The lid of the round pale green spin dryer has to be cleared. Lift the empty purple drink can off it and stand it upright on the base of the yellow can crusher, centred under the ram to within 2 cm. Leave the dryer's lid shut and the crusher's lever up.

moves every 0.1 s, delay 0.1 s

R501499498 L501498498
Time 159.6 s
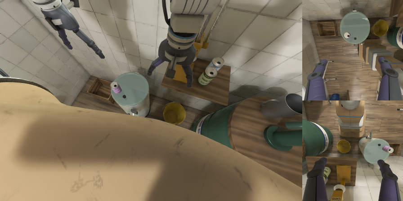C569 R517576297500600500405500532126t500426646i500574647e565500276 L434576329500600500595500468126t500575646i500426647e395486295

R503499497 L501502499500497499500
R507499496 L501508500499493497500
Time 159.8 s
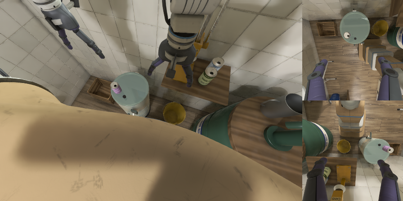C569 R517577297500600500405500532126t500426646i500574647e565500276 L434576329500600500595500468126t500575646i500426647e395486295

R513499494e512493497 L501515501498488494500
R519499492e518489494 L501521502497482491500
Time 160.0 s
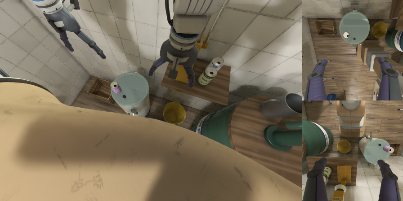C569 R519577296500600500405500532126t500426646i500574647e566500276 L434579329504600499597496475126t500575646i500426647e394487295

R524498490e522488492 L501526503496478489500
R528498489e525486490 L502530505495475488500
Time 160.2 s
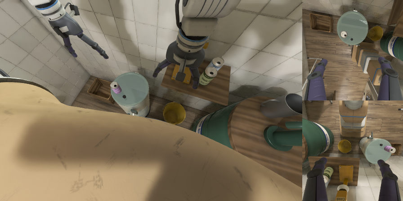C569 R523576295500600500405500532126t500426646i500574647e571497275 L435584330511599497599488490126t500575646i500426647e390492296

R530499488e526484487 L502534506494472487500
R532499487e527485486 L503537506494470487500
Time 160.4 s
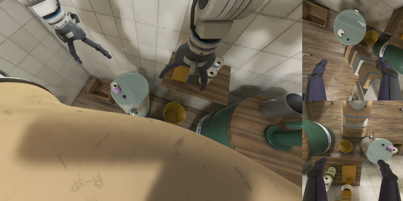C569 R529576293500600500405500532126t500426646i500574647e576494273 L435591331521598495597479510126t500575646i500426647e386499297

R532499487e527492488 L503537505494470487500
R532499488e528498490 L503536504494471487500
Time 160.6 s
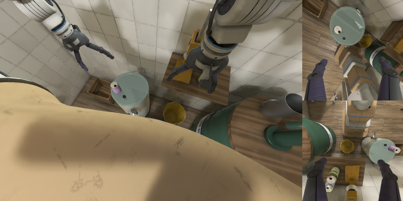C569 R536577290500600500405500532126t500426646i500574647e583491269 L436600333532595496590471533126t500575646i500426647e381508298

R531499488e527500490 L502534502495471488500
R531499488 L501533501495470488500
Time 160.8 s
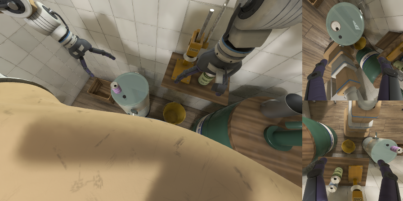C569 R543577288500600500405500532126t500426646i500574647e589490267 L437608334541591499578466552126t500575646i500426647e377516297

R529499488 L500531500496471487500
R525499489 L498528499497471487500
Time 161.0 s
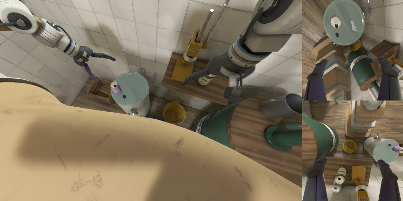C569 R549577286500600500405500532126t500426646i500574647e596491264 L437616335548587506560462570126t500575646i500426647e374524294

R518499492 L496526499498471488500
R513499494 L494526499498470487500
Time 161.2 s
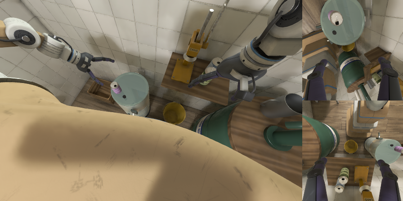C569 R554577284500600500405500532126t500426646i500574647e601491262 L436622335554583515540459582126t500575646i500426647e370531289

R508499496 L493523498499470487500e490541460
R504499498 L493523497499470486500e493548452
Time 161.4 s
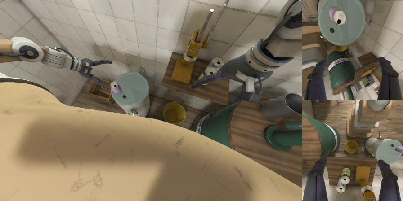C569 R556577284500600500405500532126t500426646i500574647e603491260 L435628336557578526517458589126t500575646i500426647e368538283

L494522496500471486500
L494523495500471487500
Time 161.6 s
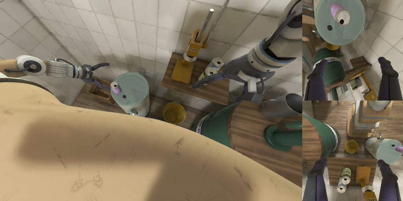C569 R557577284500600500405500532126t500426646i500574647e604491260 L433633336558572538492459591126t500575646i500426647e367548272

L495523495499471487500
L497523495499470486500
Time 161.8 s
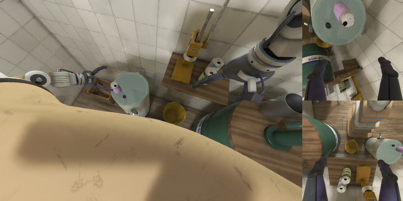C569 R557577284500600500405500532126t500426646i500574647e604491260 L432638335556567550469461587126t500575646i500426647e368557263

L499524495500470487500
L500524496500471487500
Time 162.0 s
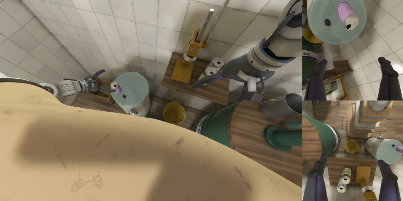C569 R557577284500600500405500532126t500426646i500574647e604491260 L431643335550562561446467578126t500575646i500426647e371566253

L499524496500471487500
L498524496500470487500
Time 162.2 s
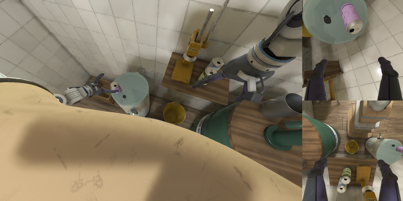C569 R557577284500600500405500532126t500426646i500574647e604491260 L430649335542557571428473564126t500575646i500426647e378575245

L497524495500469487500
L495524496500469487500
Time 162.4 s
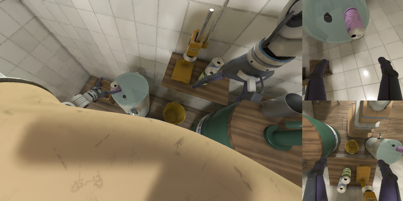C569 R557577284500600500405500532126t500426646i500574647e604491260 L429654334530554579413482546126t500575646i500426647e387583238

L496521495500473490500
L497518495501476491500
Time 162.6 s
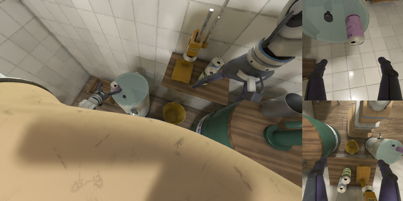C569 R557577284500600500405500532126t500426646i500574647e603491261 L428660333517552584404491525126t500575646i500426647e397589233

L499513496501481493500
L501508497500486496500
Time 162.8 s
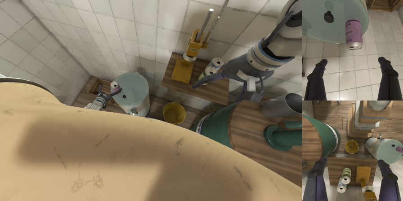C569 R557577284500600500405500532126t500426646i500574647e603491261 L427664333506550586400497509126t500575646i500426647e406593230

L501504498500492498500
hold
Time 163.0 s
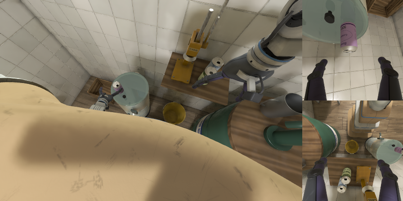C569 R557577284500600500405500532126t500426646i500574647e603491261 L427665332500551586400500500126t500575646i500426647e412595229

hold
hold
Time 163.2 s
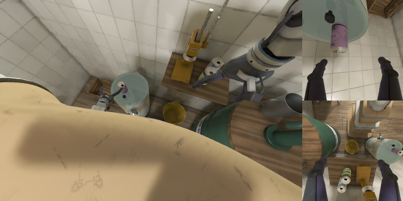C569 R557577284500600500405500532126t500426646i500574647e603491261 L427666332499550586400500499126t500575646i500426647e414596229

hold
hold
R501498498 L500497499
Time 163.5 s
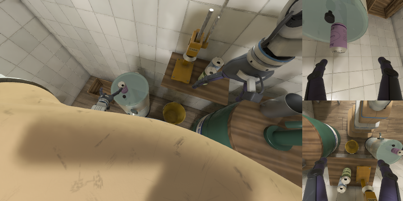C569 R557577284500600500405500532126t500426646i500574647e603491261 L427666332499550586400500499126t500575646i500426647e414596229

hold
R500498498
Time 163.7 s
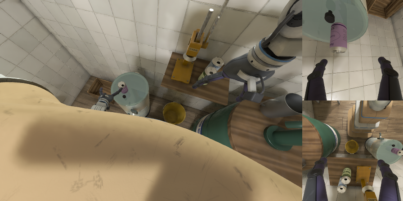C569 R557576284500600500405500532126t500426646i500574647e603491260 L427665332499550586400500499126t500575646i500426647e414596229

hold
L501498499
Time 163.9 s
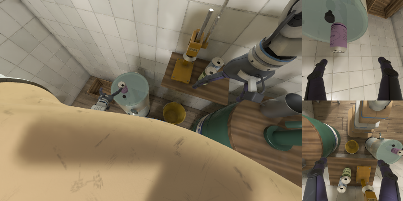C569 R557576284500600500405500532126t500426646i500574647e603491260 L427665332499550586400500499126t500575646i500426647e414596229

hold
R500502498e502507502 L500501499
R500508498e505522507 L500508499e496509502
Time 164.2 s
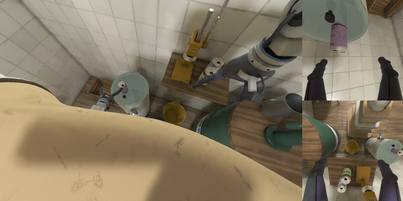C569 R557576284500600500405500532126t500426646i500574647e603491260 L427665332499550586400500499126t500575646i500426647e414596229

R500516499e506536510 L500516499e494516504
R500523499e505542512 L500522499e495521505
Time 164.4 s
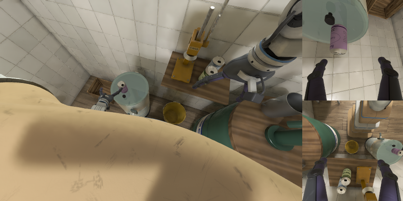C569 R557576283500600500405500532126t500426646i500574647e604493262 L427665332499550586400500499126t500575646i500426647e413595229

R500526499e503540510 L500526499e497522505
R501522499e501530505 L500522499e497521504
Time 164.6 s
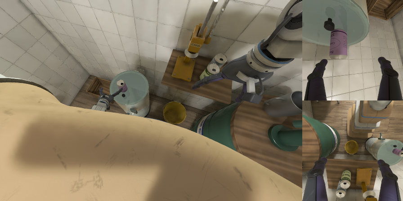C569 R557578283500600500405500532126t500426646i500574647e605497264 L427666332499550586400500499126t500575646i500426647e412595230

R500520499e500523502 L500519499e497520502
R500516498e500519500 L500516499e496519501
